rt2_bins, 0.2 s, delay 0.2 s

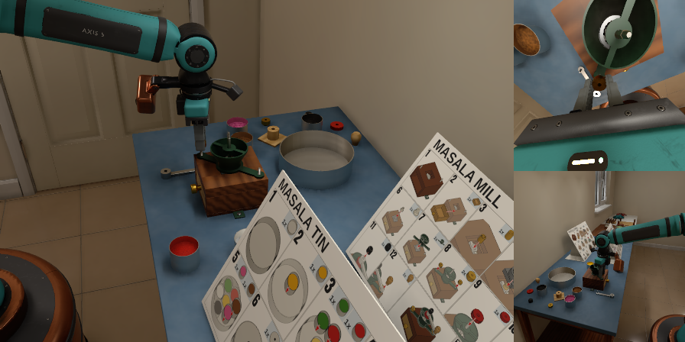R 657 -105 121, 1 0 -100, -39 -92 0, 23. Camera 364 -1056 747, 34 74 -58, 91 -41 1

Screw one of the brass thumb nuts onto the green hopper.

0 128 128 125 128 128 128 255
